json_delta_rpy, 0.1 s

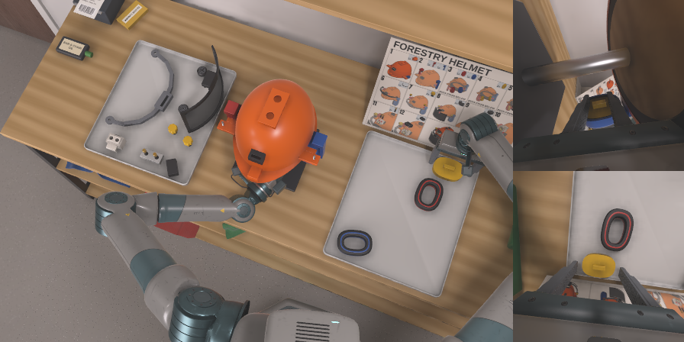R 710 -241 50, 0 0 -100, 6 100 0, 100. L 628 167 107, 88 -46 7, -9 -2 100, 42. Base. Camera 47 28 1657, 28 15 -95, 32 -95 -6

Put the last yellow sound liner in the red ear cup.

{"right": {"position": {"x": 0.1, "y": -0.6, "z": -2.9}}}
